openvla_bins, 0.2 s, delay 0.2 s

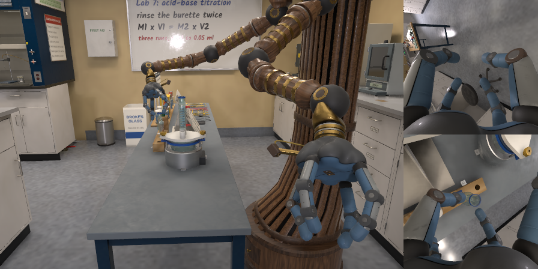R -248 -129 1626, 26 94 -24, -90 14 -42, 37, tips 0 -28 179, 146 0 157, 0 28 179, -146 0 158. L 224 168 498, -22 84 -49, -61 27 74, 70, tips 0 45 179, 45 0 179, 0 -45 179, -45 0 179. Base. Camera 522, -1 -96 -28

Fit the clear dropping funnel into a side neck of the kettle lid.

128 129 127 128 128 128 12 128 132 128 128 128 128 128 125 128 128 128 128 128 128 128 128 128 128 92 128 128 128 128 128 128 128 128 128 128 128 128 128 128 128
